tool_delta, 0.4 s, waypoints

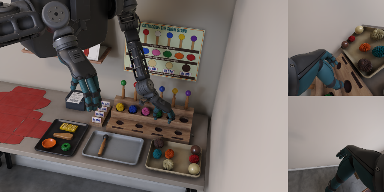R -132 503 791, 0 100 0, 68 0 -73, 96, tips 15 -12 123, 21 106 124, 4 106 125, -13 107 122. L 169 1041 1443, 5 98 20, -97 0 22, 58, tips 15 -10 125, 24 -84 126, 7 -83 125, -10 -40 66. Base. Camera 1170, 4 53 85, 100 -7 0

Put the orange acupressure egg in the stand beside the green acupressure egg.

R500500500 L645430502512500556501t500500500i500500500m500500500r500500500 B500500500
